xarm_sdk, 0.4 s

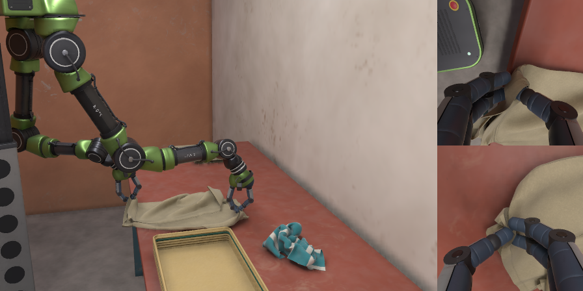R 625 -362 854, -6 4 -100, -80 60 7, 0, tips 0 -4 142, 12 6 144, -12 7 144. L 345 -24 844, 15 -11 -98, 97 -19 17, 0, tips 0 5 142, 12 -8 145, -12 -8 145. Base. Camera -295 -1588 1539, 54 80 -28, 83 -56 0
right.set_servo_cartesian([625.3, -361.7, 854.2, 175.9, -0.1, -127.0])
right.set_gripper_position(0)
right.move_thumb(0.0, -4.4, 141.6)
right.move_index(11.5, 6.4, 144.3)
right.move_middle(-11.5, 7.1, 144.3)
left.set_servo_cartesian([344.7, -23.5, 843.6, 170.3, 4.4, 78.0])
left.set_gripper_position(0)
left.move_thumb(0.0, 5.5, 141.8)
left.move_index(11.5, -7.6, 144.8)
left.move_middle(-11.5, -8.2, 144.9)
base.move(0.0, 0.0, 0.0)

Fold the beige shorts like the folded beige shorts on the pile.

right.set_servo_cartesian([619.3, -355.5, 885.6, 177.1, -0.1, -127.0])
right.move_thumb(0.0, 9.3, 134.4)
right.move_index(11.5, -5.0, 139.2)
right.move_middle(-11.5, -5.8, 138.3)
left.set_servo_cartesian([344.8, -23.5, 843.5, 170.3, 4.5, 78.0])
left.set_gripper_position(1)
left.move_thumb(0.0, -8.6, 134.3)
left.move_index(11.5, 5.2, 138.8)
left.move_middle(-11.5, 5.4, 138.7)
base.move(0.0, 0.1, 0.0)
